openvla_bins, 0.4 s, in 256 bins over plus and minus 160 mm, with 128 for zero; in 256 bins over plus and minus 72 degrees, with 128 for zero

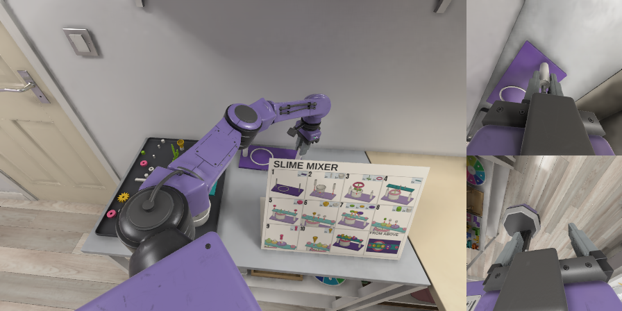R 452 458 128, 0 69 72, 53 61 -59, 94. L 279 -24 839, 0 69 72, 36 67 -64, 21. Base. Head 58 46. Camera 673, 0 -69 -72

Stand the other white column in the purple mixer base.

128 128 128 128 128 128 255 128 129 129 128 128 128 24 128 128 128 128 128
